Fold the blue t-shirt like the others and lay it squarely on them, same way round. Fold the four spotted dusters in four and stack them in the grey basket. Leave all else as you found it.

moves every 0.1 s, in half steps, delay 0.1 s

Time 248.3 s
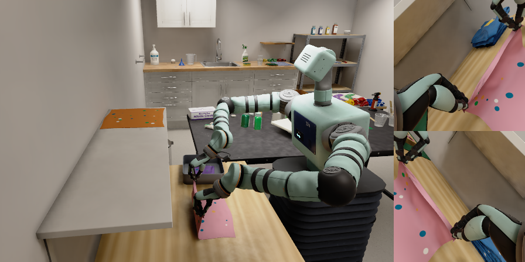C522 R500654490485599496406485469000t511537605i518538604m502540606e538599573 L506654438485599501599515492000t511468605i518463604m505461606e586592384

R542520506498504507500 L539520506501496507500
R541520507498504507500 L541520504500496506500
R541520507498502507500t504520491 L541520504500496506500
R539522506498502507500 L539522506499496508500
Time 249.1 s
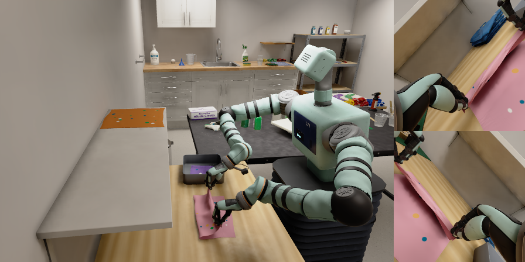C522 R517665492474596494407473475000t511539604i518538604m502540606e541613573 L522665439473596500596527498000t511468605i518463604m505461606e595602380

R538524507497504508500e510534494 L536524506501496507500e514528498
R535520507498504507500 L534520505499496508500e514526498
R531518505500502506500 L531518505500498506500
R521512503 L522512505501498504500
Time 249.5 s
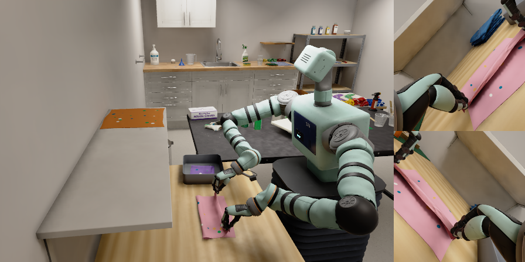C522 R525671493468594493408467478000t511539604i518538604m502540606e543620572 L530671440467595500595533501000t511468605i518463604m505461606e598607379

R514508504500502503500 L514506504500498503500
hold
hold
hold
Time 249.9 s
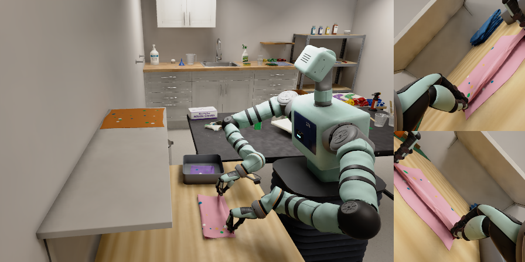C522 R527672493466594493408466479000t511539604i518538604m502540606e544622571 L532672440466594500594534501000t511468605i518463604m505461606e599609379

hold
hold
L500496500
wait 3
Rt504516493i498492496m502494496 Lt504479491i498507496m499506496
R503496503t502499499i500504501m501505499 L504496502t502494497i500491502m498494499
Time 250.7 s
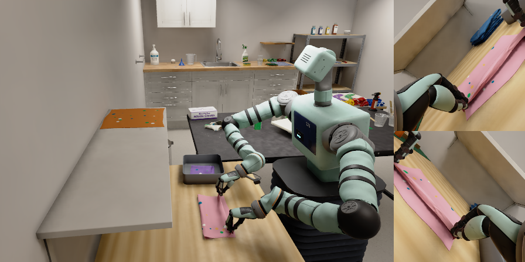C522 R527672493466594493408466479000t511539604i518538604m502540606e544622571 L531672440466594500594534501000t511468605i518463604m505461606e599609379

R505496503t502482501i501520502m501520500 Lt501512499i499478502m499477501
R507496502t502477501i500524501m501522500 L505494503t500520500i499473502m499476499
R507496502t501475500i499520500m501516499 L507494502t500522500i499479500m500481499
Rt500486499i498512499m501510499 Lt500512500i499489500
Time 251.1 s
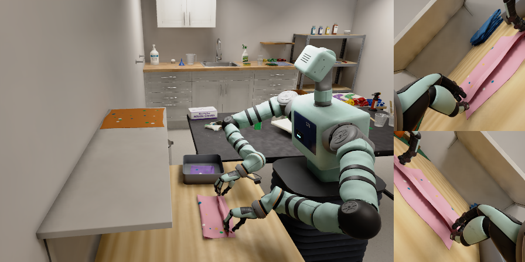C522 R527672493467594493408466479023t513523605i519558606m502559606e544622572 L532672440466594499594534501026t513479605i519442606m503439606e600609379

R504494502t500493500 L504496502i499496500m500497500
R504494502t500498500 Lt500501500
R505492503 L505492503
R507488502500498497500 L507488505499502498500
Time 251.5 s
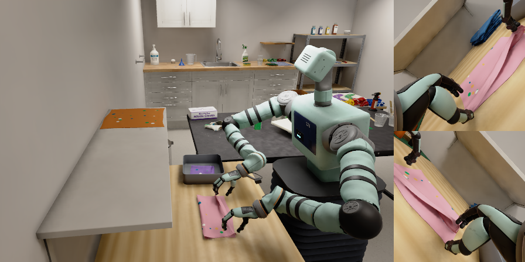C522 R528672493466594493408466479040t513513604i517565605m503566605e544623572 L533672440466594499594534501040t513487604i518435606m503434605e600608379

R510480502502496496500 L510480505499504496500
R511472504500496494500 L511472504500506494500
R508466503502490493500e488468510 L508466503501510492500
R504464502505484490500e482452513 L507462505499514490500
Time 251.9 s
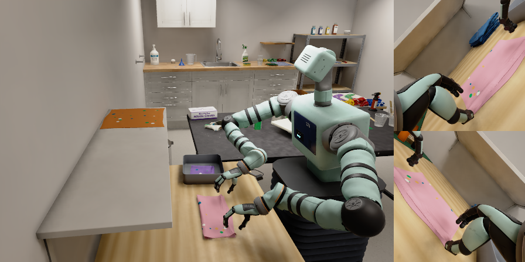C522 R530667493470595493408469476040t513513604i517566605m503566605e543619573 L535667440470595501595530498040t513487604i518435606m503434605e601603377

R497466500504480489500e483446517 L501464504498520489500
R492468497504476489500 L497468505497524487500
R485470495506474489500 L494470508498526489500
R481472493506474489500 L492472512498526489500
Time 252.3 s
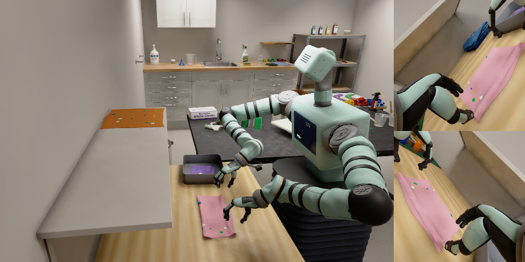C522 R529661492479597492411478460040t513513604i517566605m503566605e540607577 L534661441478598503596522482040t513487604i518435606m503434605e601593376

R477474491502478490500 L492474512499524490500
R478478490501482492500 L491478511499520493500
R485484495503486495500 L495486510498512494500
R490492498502492496500 L498490507499508496500
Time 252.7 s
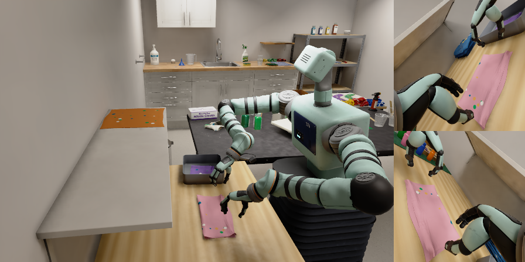C522 R524656490488599493418486445040t513513604i517566605m503566605e539600579 L533656444486599504593514466040t513487604i518435606m503434605e599587377

hold
R501496502
hold
hold
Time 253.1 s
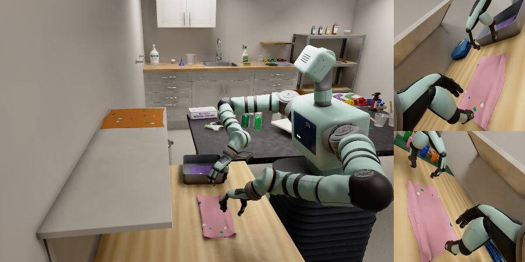C522 R523656490489599493418486444040t513513604i517566605m503566605e539600579 L532656444487599505592514464040t513487604i518435606m503434605e599587377

R495498497500494500500 L501498507500506500500
R487498490502486499500 L498498513499512498500
R477498483502478499500 L497498518497520497500
R472500477503472497500 L495500522497528497500
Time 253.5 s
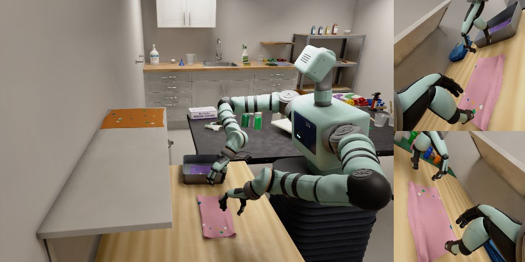C522 R519656487491599493426488434040t513513604i517566605m503566605e539598579 L532656447490599505587512453040t513487604i518435606m503434605e597586378

R472502474503468497500e496482480 L495502525497532497500e471484515
R474504473503466497500e495480475 L495504525497534497500
R477504473503468497500 L494504526497532497500
R477506473502468499500 L495506528497532497500
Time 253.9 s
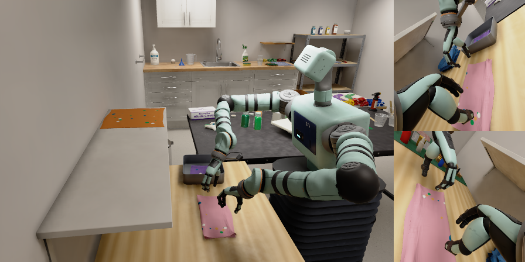C522 R514658481495600494442492419040t513513604i517566605m503566605e538594574 L530658452493600505575509435040t513487604i518435606m503434605e591583381

R481506472502468499500 L495506528497534497500
R483508475504468499500 L497508527497532497500
R486508475504468499500 L497510527496532498500
R489510475502468499500 L495512528496532498500
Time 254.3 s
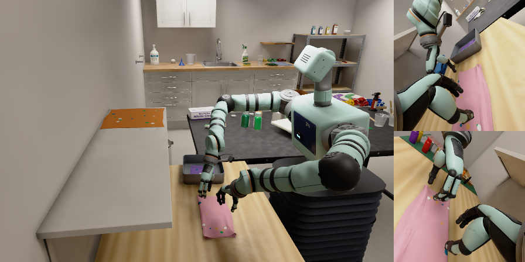C522 R509660475498600496463495407040t513513604i517566605m503566605e537593566 L529660457496600505557506418040t513487604i518435606m503434605e582579387

R491514474503466500500 L496514530497530497500
R493520474503466500500 L496520530499530498500
R498526473503468500500 L496526530499530498500
R502530472501468502500 L498530528497528500500
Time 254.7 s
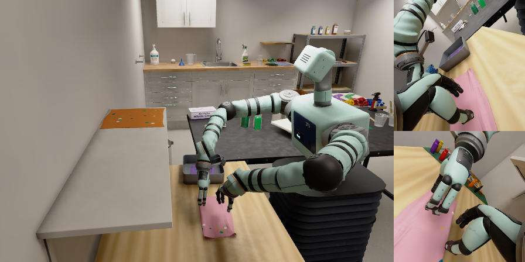C522 R507665469500600497487497401040t513513604i517566605m503566605e538602557 L528665463499600504537504407040t513487604i518435606m503434605e576586391

R503526479500474500500 L500524524498522501500
R504516489500484500500 L500516516501514502500
R505508496501492502500 L502510509500508500500
R506506500 L501506504
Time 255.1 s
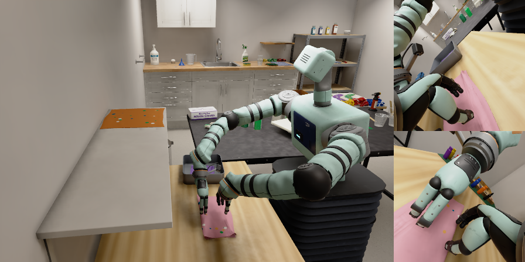C522 R508670465500600498501498400040t513513604i517566605m503566605e541609551 L527670466499600503525503403040t513487604i518435606m503434605e573592394

R503510503 L501510502e494506505
R503516503 L501516502
R503520503 L501518502
R501518502 L503518503
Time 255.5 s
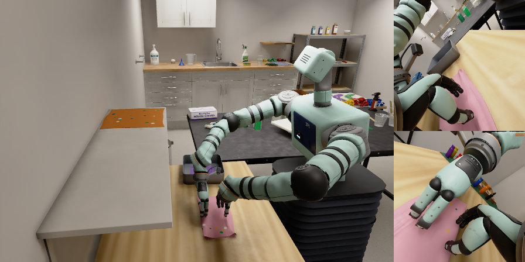C522 R508674465500600498501498400040t513513604i517566605m503566605e541611550 L527674466500600503525503403040t513487604i518435606m503434605e573594395

R501512502 L503512503
R503504503 L501506502
R503500503 L501502502
hold
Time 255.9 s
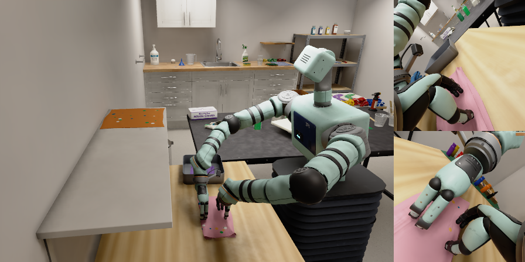C522 R508676465500600498501498400040t513513604i517566605m503566605e542613549 L527676466499600503525503403040t513487604i518435606m503434605e572595395

hold
Rt500505500i500495500m500495500 Lt500495500i500506500m500505500
hold
Li500506500m500505500
Rt500505500i500496500m500495500 Lt500495500i500507500m500505500
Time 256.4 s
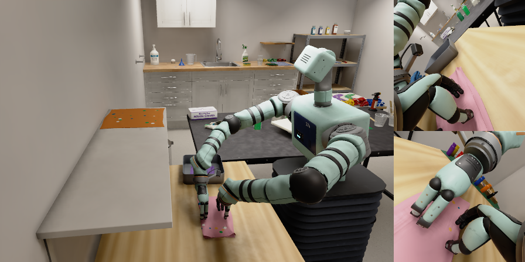C522 R508676465500600498501498400033t513516604i517562605m503562605e542613549 L527676466499600503525503403033t513485604i518440606m503438605e572595395

Ri500496500 Li500506500m500505500
Rt500504500i500496500m500496500 Lt500495500i500507500m500505500
Rt500504500i500496500m500495500 Lt500495500i500507500m500505500
Rt500504500i500496500 Lt500495500i500507500m500505500
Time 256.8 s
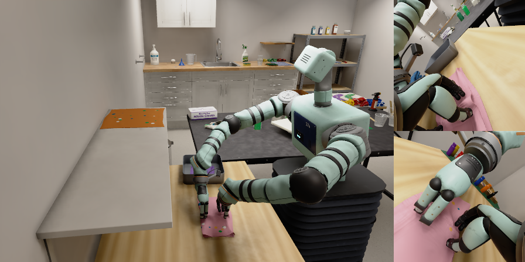C522 R508676465500600498501498400026t513518604i517557605m503557605e542613549 L527676466499600503525503403025t513482605i518447606m503444605e572595395

Rt500505500i500496500m500495500 Lt500494500i500508499m500505500
Rt500505500i500496500m500495500 Lt500494500i500508499m500505500
Rt500505500i500495500m500495500 Lt500494500i500507499m500505500
Rt500506500i500495500m500495500 Lt500493500i500506499m500505500
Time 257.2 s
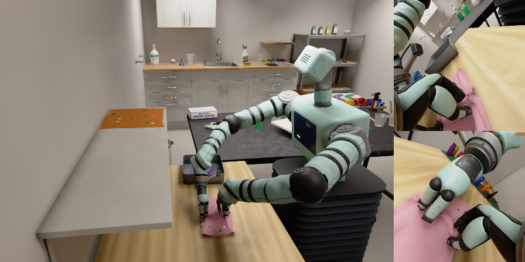C522 R508676465500600498501498400018t513522605i517554605m503551605e542613549 L527676466499600503525503403013t513478605i518455606m503450605e572595395

Ri500494500m500495500 Lt500493500i500506499m500506500
Rt499506500i500494500m500495500 Lt500492500m500506500
Rt499506500i500494500m500495500 Lt500496499m500506500
Rt499506500i500493500m500495500 Lm500507499
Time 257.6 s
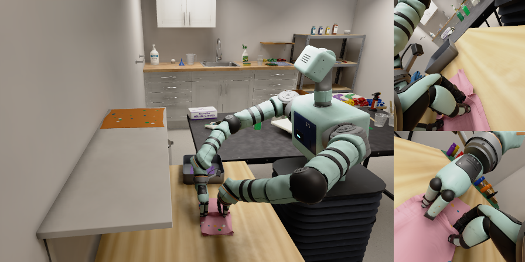C522 R508676465500600498501498400005t513528605i517547606m503545605e542613549 L527675466499600503525503403004t512475606i518461604m503456606e572595395

Rt499507500i500493499m500494500 Lt501490498i499503499m500503499
Rt499505499i500493498m500494499 Lt502482495i499507497m501504497
Rt500508498i500495499m500497499 Lt503475491i498511494m501505496
Rt500517494i499491496m501495497 Lt503474490i498513493m501506496
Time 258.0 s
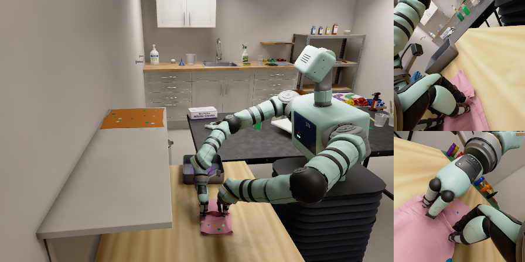C522 R508676465500600498501498400001t513528606i518543606m503541606e542613549 L527675466499600503525503403001t512473605i518462604m504458605e572595395

Rt501524491i498486494m501493496
Rt502526489i498485493m501492495
hold
Rt501527489m501492495
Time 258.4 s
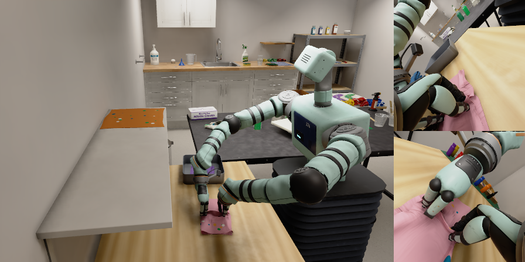C522 R508676465500600498501498400000t514529606i519541605m503540606e542613549 L527676466499600503525503403000t512472605i518461605m504459605e572595395

Rm501492496
hold
hold
hold
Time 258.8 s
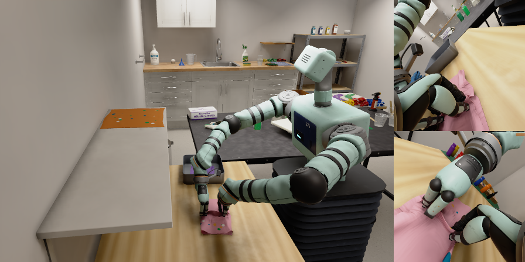C522 R508676465500600498501498400000t514530606i519542605m502540606e542613549 L527676466499600503525503403000t512472605i518461605m504459605e572595395

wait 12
R500496503 L503496503
R501490502 L503490503
R501476502 L501476502497500500500
R503460503501500502500e493472501 L504462502
R503450503503500500500e492464499 L505452503497498500500
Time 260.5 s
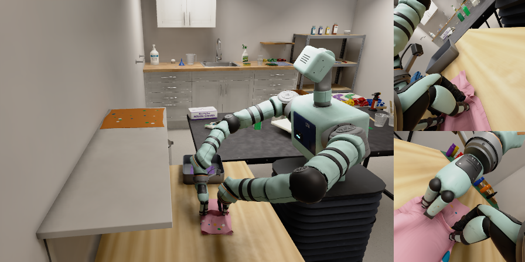C522 R507671465500600499501499400000t514530606i519542606m502540606e541609550 L527671466499600502525502403000t512472605i518460605m504459605e572592395

R503446503503500500500e493466501 L505448503496500498500
R501446504 L504446505
R501446504 L501446504
R501446507 L502448506
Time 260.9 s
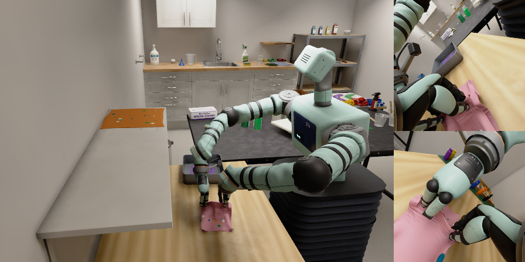C522 R508662465499600500501500400000t514530606i519542606m502540606e539602552 L527661467500600500525500403000t512472605i518460605m504459605e574584394

R501446510 L502448509e500466506
R500448516 L502450517e495468510
R499454527 L501454526e490478513
R496464538 L497464537e484484519
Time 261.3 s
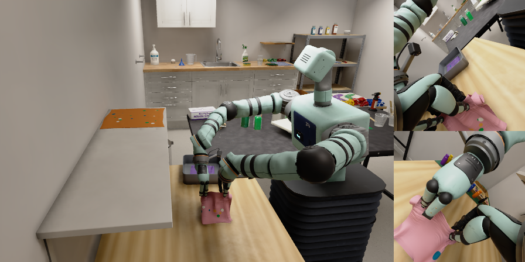C522 R507651467499600500501500400000t514530606i519542606m502540606e537595556 L527651469500600500525500403000t512472605i518460605m504459605e573577395

R494472545 L497474545e475488529
R495482546 L497484545e475492529
R497490542 L497490539e477496528
R499494530 L501494528e483502520
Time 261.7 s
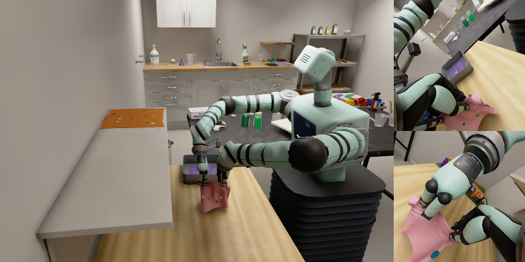C522 R506646476499600500501500400000t514530606i519542606m502540606e537593565 L526646478500600500525500403000t512472605i518460605m504459605e569574401

R500496518 L502496517
L502498509
hold
hold
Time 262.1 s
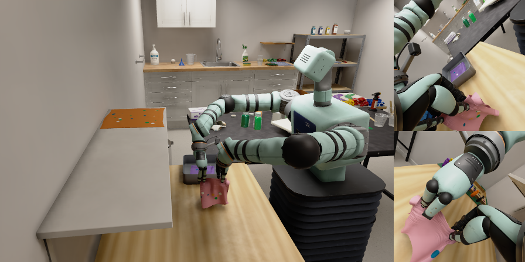C522 R506646479500600500501500400000t514530606i519542606m502540606e537593567 L525646481500600500525500403000t512472605i518460605m504459605e568574403

hold
hold
hold
hold
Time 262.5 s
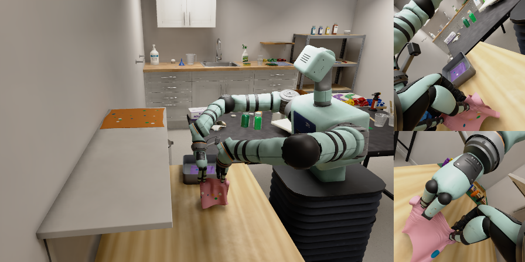C522 R506646479500600500501500400000t514530606i519542606m502540606e537593567 L525646481500600500525500403000t512472605i518460605m504459605e568574402

hold
hold
hold
hold
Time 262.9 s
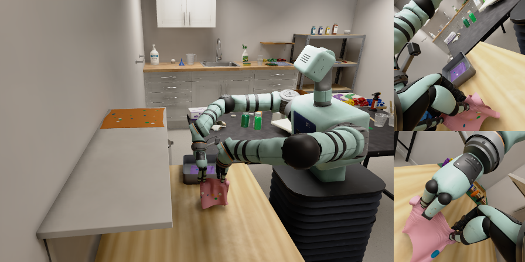C522 R506646479500600500501500400000t514530606i519542606m502540606e537593567 L525646481500600500525500403000t512472605i518460605m504459605e568574402

hold
hold
hold
hold
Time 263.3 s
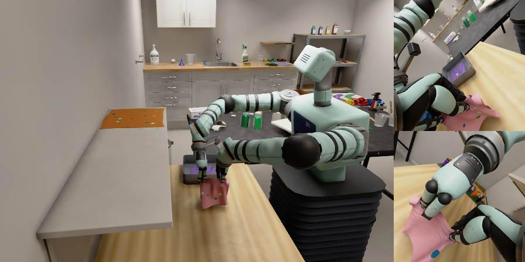C522 R506646479500600500501500400000t514530606i519542606m502540606e537593567 L525646481500600500525500403000t512472605i518460605m504459605e568574402

hold
hold
hold
hold
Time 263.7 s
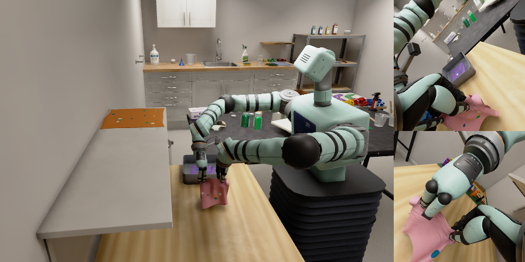C522 R506646479500600500501500400000t514530606i519542606m502540606e537593567 L525646481500600500525500403000t512472605i518460605m504459605e568574402

R499498508 L501498507
R499498517 L499498514
R495498528 L497498527
R493500541500502500500 L494500539
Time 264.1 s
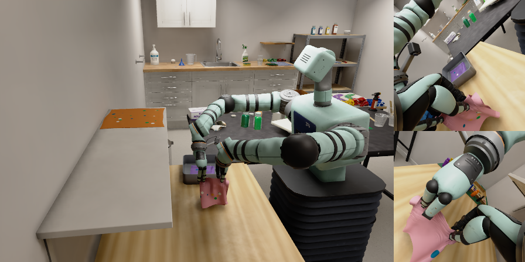C522 R505646481499600500501500400000t514530606i519542606m502540606e537593570 L525646483500600500525500403000t512472605i518460605m504459605e566574405

R489502552 L492502549498502501500
R489502557500502500500 L490502556
R490502559e506500540 L491502558500502500500
R491502560502502499500 L491502558
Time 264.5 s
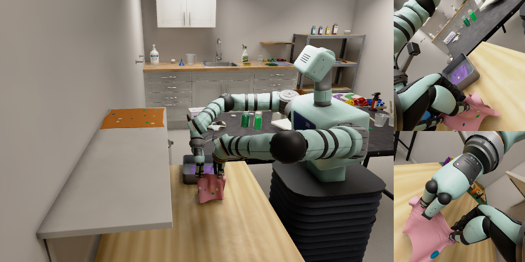C522 R503647494500600500500500400000t514530606i519542606m502540606e538593579 L522647495500600499523499403000t512472605i518460605m504459605e560575414

R490502559 L491502558500502500500
R491504558501502502500 L493504556e476508552
R493504559 L493504556501502502500e479508552
R493504559500502500500 L494504558501502502500
